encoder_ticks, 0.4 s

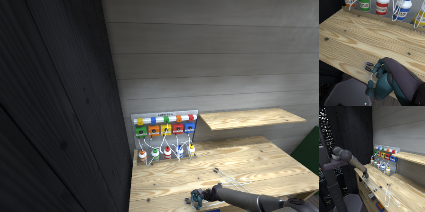R joints 84 88 38 104 -60 19 -5, 328 -141 45, -36 43 -82, 93 8 -37, 13, tips 17 27 106, 17 67 108, 6 44 74, -10 41 66, -21 39 60. Torso joints 915. Base. Camera 32 139 1009, 87 -11 -47, -13 -99 0
3001,3046,2476,3233,1371,2268,1993,13,17,27,106,17,67,108,6,44,74,-10,41,66,-21,39,60,915,0,0,2048

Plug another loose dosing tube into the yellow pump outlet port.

2987,3065,2464,3217,1364,2258,1991,13,17,27,106,17,66,108,6,44,75,-10,41,66,-21,39,60,915,0,0,2048
